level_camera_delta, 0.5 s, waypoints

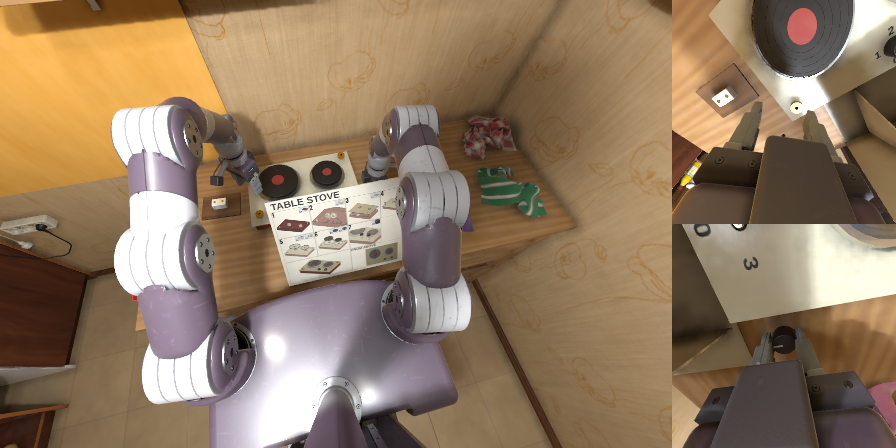R 134 783 553, 0 100 -2, -23 2 97, 32. L -272 657 490, 0 100 1, 85 1 -53, 60. Base. Camera 824, 0 88 47, 100 0 0

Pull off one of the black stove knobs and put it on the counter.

R499524499501500500518 L500500500500500500500 B500500500
